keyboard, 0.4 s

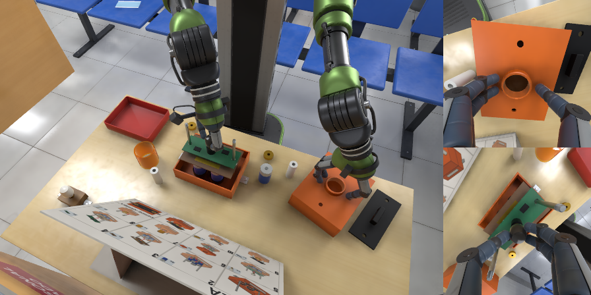R -37 547 403, -2 100 6, -38 -6 92, 23, tips 0 -20 144, 12 20 146, -12 19 146. L 276 619 309, -1 100 1, 73 1 -69, 59, tips 0 39 145, 12 -37 146, -12 -38 146. Base. Camera 693, -1 82 57, 100 2 0

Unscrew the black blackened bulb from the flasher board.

R> w1 q35 x21 thumb 0 33 -19 index 0 -26 -13 middle 0 -26 -13 L> x1 thumb 0 0 1 index 0 -1 1
